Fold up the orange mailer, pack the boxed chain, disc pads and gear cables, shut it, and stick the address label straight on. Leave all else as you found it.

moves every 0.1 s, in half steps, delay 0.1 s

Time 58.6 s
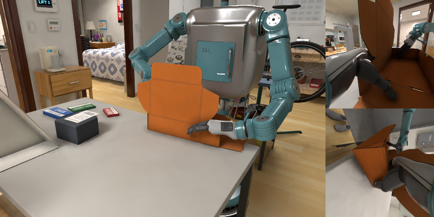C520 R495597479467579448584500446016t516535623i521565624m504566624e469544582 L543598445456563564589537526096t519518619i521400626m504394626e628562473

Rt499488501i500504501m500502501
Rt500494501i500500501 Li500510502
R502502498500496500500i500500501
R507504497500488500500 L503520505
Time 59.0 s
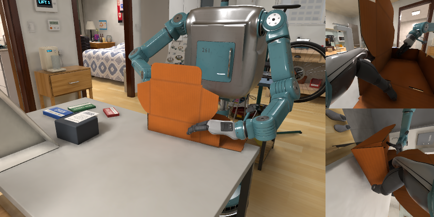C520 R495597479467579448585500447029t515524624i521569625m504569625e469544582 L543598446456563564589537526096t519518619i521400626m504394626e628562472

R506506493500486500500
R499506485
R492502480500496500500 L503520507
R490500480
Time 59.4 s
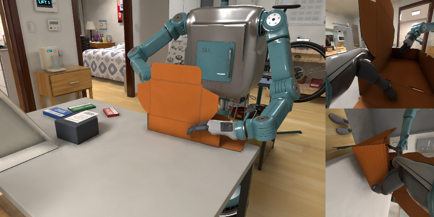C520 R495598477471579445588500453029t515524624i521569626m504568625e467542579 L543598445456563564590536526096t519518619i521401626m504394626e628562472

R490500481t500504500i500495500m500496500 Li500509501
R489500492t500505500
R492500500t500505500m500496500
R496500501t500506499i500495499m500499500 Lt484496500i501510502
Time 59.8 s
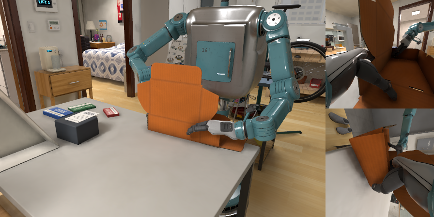C520 R493598475471579445588500453021t515529624i521564626m504565625e467541577 L543598446456563564590536526096t519518619i521401626m504394626e628562472

Rt499500500i500499500 Li501511502
Rt500499500m500499500
Rt500502500i500496500m500496500 Li501510502
Rt500504500i500494500
Ri500494500m500496500
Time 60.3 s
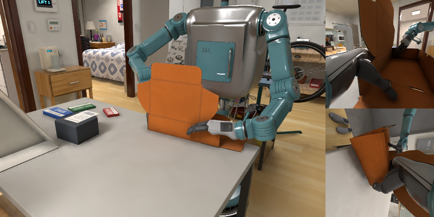C520 R493597475471579445588500453015t515531624i521561626m504562625e467541577 L543598445456563564590536526096t519518619i521401626m504394626e628562472

Rt500503500i500494500m500496500 Li500509502
Rt500499500i500494500m500496500
Ri500499499m500495500
Rm500495500
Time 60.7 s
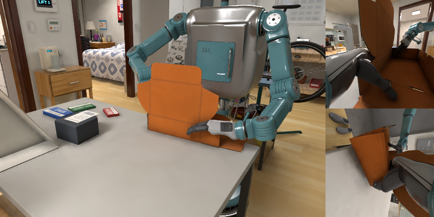C520 R493597475471579445588500453009t515532624i521555626m504557625e467541577 L543598446456563564590536526096t519518619i521401626m504394626e628562472

Ri500500499m500495500
Rt500504499i500496499m500499499 Li501508501
Rt501516495i499488496m500496497
Rt503527489i498482492m500492495
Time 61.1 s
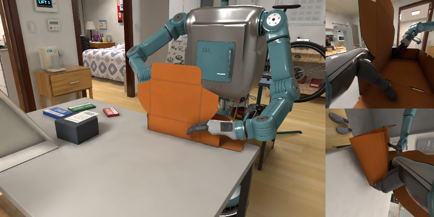C520 R493597475471579445588500453007t515533624i521555625m504555625e467541577 L543598446456563564590536526096t519518619i521401626m504394626e628562472

Rt504530487i498480491m500490495 Li500509502
Ri500480490
hold
Rt504528487
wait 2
R500504500488502508500
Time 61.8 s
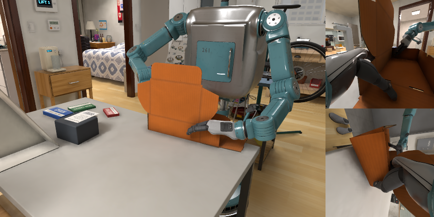C520 R493598475471579445588500453003t515535623i520553625m503554625e467541577 L543598446456563564590536526096t519518619i521401626m504394626e628562472

R502508502474504515500
R504512503472502515500 Lt483496500
R502518502477500512500 Li501508501
R500522500481500510500 L503520505
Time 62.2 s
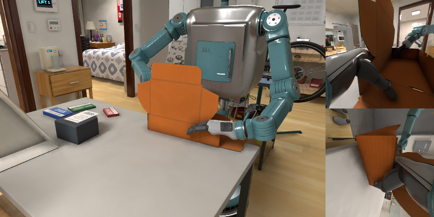C520 R493598475464566434588500452003t514535623i520553625m503554625e471547583 L543598446456563564590536526096t519518619i521401626m504394626e628562472

R500526500488500508500t503522492i500485494m501493497
R500528500492500507500t500508498i500495499m500498499
Rt499500500i499501500m500501500 Li501509502
R498530502t499500499i498502500m500502500
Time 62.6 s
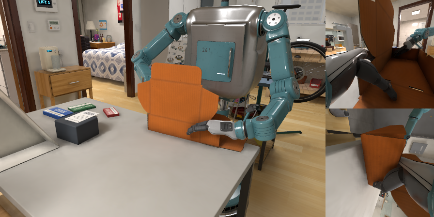C520 R494598475462561430587499451005t515532624i521552625m503553625e472549585 L543598446456563564590536525096t519518619i521401626m504394626e628562472

Rt500500499i499503500m500503500
R496528501492500507500t500500499i500503500m500503500
Rt500497500i500508500m500508500
Rt501493500i500511500m500511500
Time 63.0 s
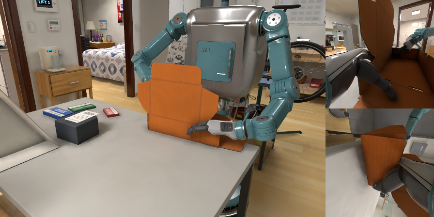C520 R494598475462562431587499451011t514530624i520556625m503557625e472548584 L543598446456563564590536526096t519518619i521401626m504394626e628562472

Rt501493500i501510500
Rt501497501
R495522503495500505500i501504501m501504501
R493502505506500499500i500503500
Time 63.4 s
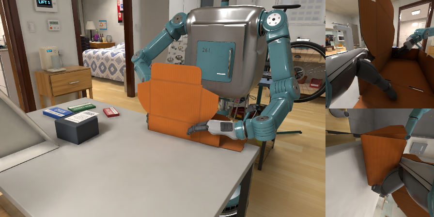C520 R494598475462562431587499451028t515524624i521567625m504567625e472548584 L543598446456563564590536526096t519518619i521401626m504394626e628562472

R493476505520500490500t500499500i500503500m500503500
R499444506530506482500t500496500i500505500m500505500
R508430510537514477500t500498500i500502501m500502500
R514438509538522473500t500494500i500506500m500506500
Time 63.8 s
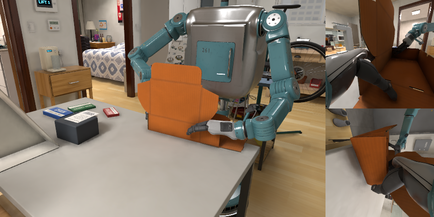C520 R494591477467577446586500448035t515522625i521572625m504572625e466541580 L543598446456563564590536526096t519518619i521401626m504394626e628562472

R520450504536528473500t500498500i500502500m500502500
R529468498530536474500t500493500i500506500m500506500
R536482493523542476500t500498500i500501500m500501500
R537492491523546476500t500494500i500506500m500506500
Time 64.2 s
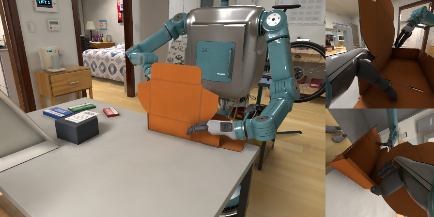C520 R499583479475593473571498430045t515517625i521577626m504577625e467541572 L543598446456563564590536526096t519518619i521401626m504394626e628562472

R537496489521548476500t500499500i500502500m500501500
R533510488517548477500t500494500i500506500m500506500
R528524492511548478500t500498500i500501500m500501500
R522540492508546479500t500493500i500506500m500506500
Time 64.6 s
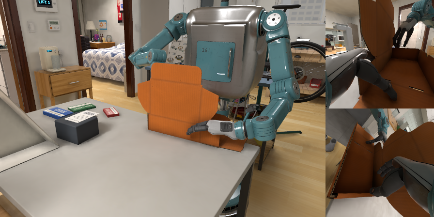C520 R507583477486599493543500410054t515513625i521581626m504581626e473547566 L543598446456563564590536526096t519518619i521401626m504394626e628562472

R520552494506542479500t500498500i500502500m500502500 L507516504
R511568494504534482500t501494500i500507500m500507500 L526502495497490505500
R505578497502524488500t501490500i500510500m500511500 L544484485498478502500t483495500i500510502m500502500
R502566500t500487500i500513500m500513500 L543478482502476492500i500508501
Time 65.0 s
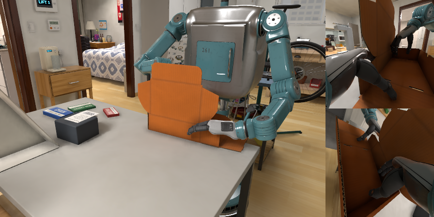C520 R510596477499600500515500401065t515507625i521587626m504587626e481555568 L545597445453564561588536530096t514515620i521404627m504394626e635564475

R500546500498504500500m500511500 L528480485506482481500t499496503i500501501m500502500
R498524500m500505500 L519484488510484473500t509496504i500490498m500502499e542480484
R499516504502500500500m500504500 L517488487512486470500t510496504m500502500
L517488487513486468500t507497502m500499500
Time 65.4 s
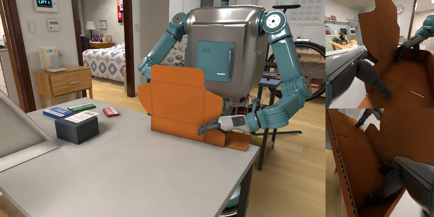C520 R511602476500600499512499401087t515496625i521598626m504598625e482556569 L552593441456569558588520544094t510509623i521404627m504397625e644560473

L515488487513486468500t503490503i500502500m500503501
L515488487513486468500t501497500i500497498m500504500
Rt500499499 L517488487513486468500t501494501m500502500
L516486493510486469500t500503499i500490498
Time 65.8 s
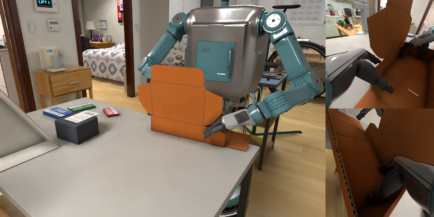C520 R511602476500600499512499401087t515496625i521598626m504598625e482556569 L556591439466572560584494554086t515504625i521407628m504400626e648555467

L517488506508486471500t500501500i500494498m500502500
R499514504t501499500 L518490530504488478500t500502499
L518492553501490484500
L508492561494496478500i501496499m500500499
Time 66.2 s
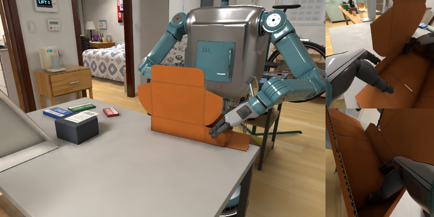C520 R511602476500600499512499401088t515495624i521598626m504598625e482556569 L560588442474575561576477561087t515504625i520403627m504401626e653552467

L492492560490504471500t500496501i501498500m500501500
Rt502502501m498503501 L472494557488506471500m500501500
L453494560487508473500t500494501i501503501m500503500
Rt502503501m499505501 L443492549484506470500t500494500i502504501
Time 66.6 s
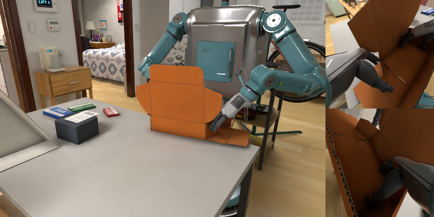C520 R511602476500600498512498401089t514493624i521598626m504596625e482556569 L559587454489583554570468564085t515501626i519400626m504402625e648553465

Rm501504501 L441494537479504471500t500494500i501503501m501502500
L446500523473498482500t500494500i501503500m500502500
Rt502503501m501504501 L452506516469492493500t500509499i501498498m501496500
Rt502503500m501504500 L455510511467488501500
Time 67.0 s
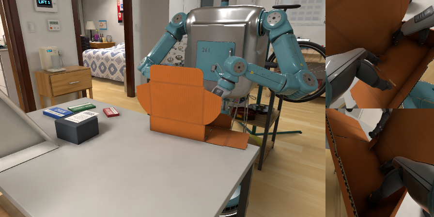C520 R510602476500600498512498401089t515494624i521598626m503597625e482556569 L548587461503592539564468570073t515494626i521406627m504407625e632555463

Rt502503500 L458514506466488507500m501494500
Rt502503500m501504500 L462516498467488513500t500503499i500499500m500495500
L467514493472488515500
Rm501500501 L478510496483492511500m500496499
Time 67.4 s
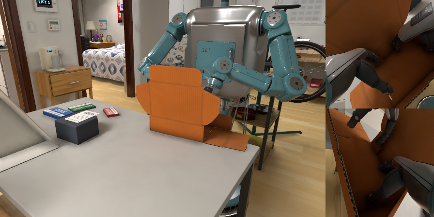C520 R510602476500600499512499401089t517496624i521598626m503602625e482556569 L539590461494599516558490581087t515504625i521402625m504403626e627559468

Rt500502501
Rt499501501m502497501
L498500498
Rm501500500 Lm501496499
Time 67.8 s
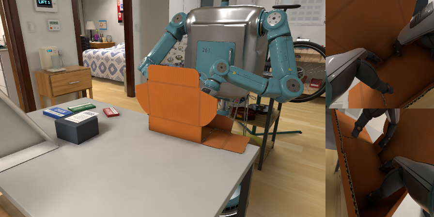C520 R510602476500600499512499401089t517497625i521598626m504602625e483556568 L538591461490599511556496583087t515504624i521402626m504402625e627560469

Rt499506501i500497501m500499500
Rt499512501i500493501m500496500 L502494498500502500500
Rt499518501i500489501m500494500 L522462504505510503500
L543432511511518508500
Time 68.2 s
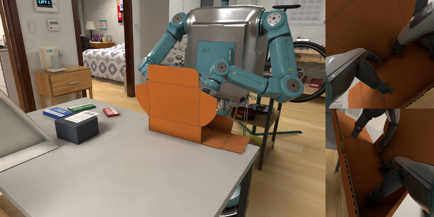C520 R511602476500600499512499401085t516498625i521594626m504602625e482556568 L538589461490599511557496582088t515504624i521402626m504400625e629559468

Rt500515501 L556448508510526512500m500499500
Rt500509500i500498500 L558480504505530513500m500502501
Rt500505500i500501500m500500501 L561498502503534515500m500503501
Rt500502500i500502499m500501500 L559506502503534517500
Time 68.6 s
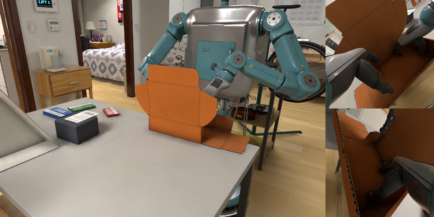C520 R511602476500600500512500401078t516501625i521591626m504597625e482556568 L549580463484597519572499570088t515504624i521402626m505400625e649552465

Rt500501500i500504499 L557514502498528520500
Rt500499500 L553522503493522525500
Rt500499500i500503500 L546528505488516528500
Rt500499500i500502500 L536530505484510529500
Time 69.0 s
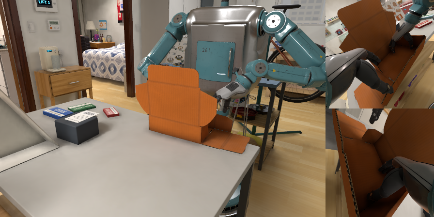C520 R511602476500600499512499401081t516499625i521595626m504596625e482556568 L561583463472594519583513554088t515504624i521402626m505401625e670542469

Rt500498500 L515522499480506528500
Ri500501500 L492512488477504524500
L469504471480506508500
Rt500498500 L454500458483510494500
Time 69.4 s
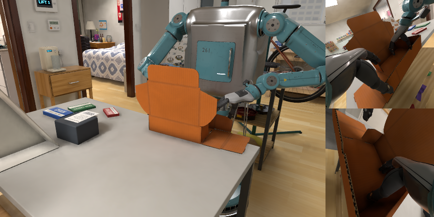C520 R511602476500600500512500401082t515499625i521597626m504596625e482556568 L562587462456590507581536546088t515504624i521402626m505402625e673543474

L440496463484508487500
L433496478486504487500e428530465
Rt500498500 L429498497489500492500e426540483
L432498512491498494500t499498501e428548503
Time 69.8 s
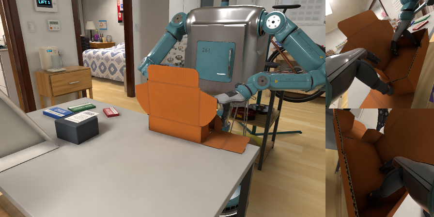C520 R511602476500600500512500401083t515499625i521597626m504596625e482556568 L550587455464593499586534538089t516506624i521402626m505402625e659549467

L440500532491496496500t499497501e434554521
L451500549490496498500e444552533
L469502561494494501500
L485502562497494504500t502497500
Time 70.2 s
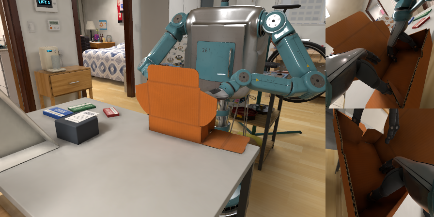C520 R511602476500600500512500401083t515499625i521597626m504596625e482556568 L538587463466594492586534538088t513505625i521402626m505402625e647560473

L495502542500496502500t502498500
hold
Lt502501500
L502500492502498502500t502502500
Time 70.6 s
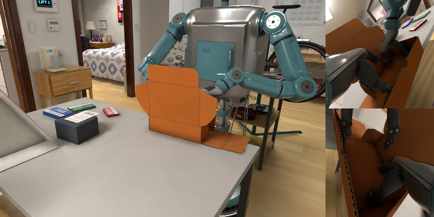C520 R511602476500600500512500401083t515499625i521597626m504596625e482556568 L537587470465593491585535540085t514502625i521402626m505402625e647562478

L514494460505490505500
L530488426512482509500t501502500
L549484420518478510500
L563486433521478506500t500501500
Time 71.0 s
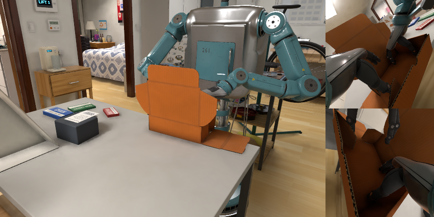C520 R511602476500600500512500401083t515499625i521597626m504596625e482556568 L542585460462592494579536550087t516504625i521402626m505402625e653558475

L574490448524476501500t499500500
L576492457525478499500
L550496476515486499500e543462491
L516498491e516484493
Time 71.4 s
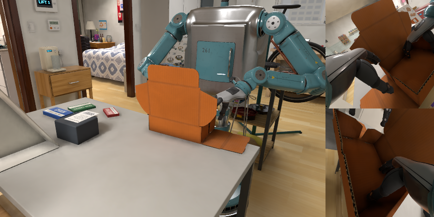C520 R511602476500600500512500401083t515499625i521597626m504596625e482556568 L557583450461592503569527567088t515504625i521402626m505402625e666549473

Le500498498
L498500500
hold
L510506502504496501500
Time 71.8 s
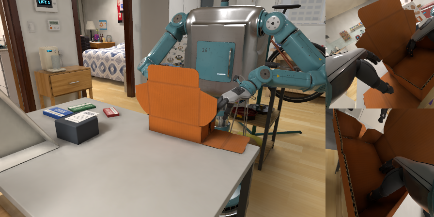C520 R511602476500600500512500401083t515499625i521597626m504596625e482556568 L557582449461592503569527568088t515504625i521402626m505402625e666549473

L535516507516486503500
L559522510523476505500
L569526512525474505500
L569526514527472508500
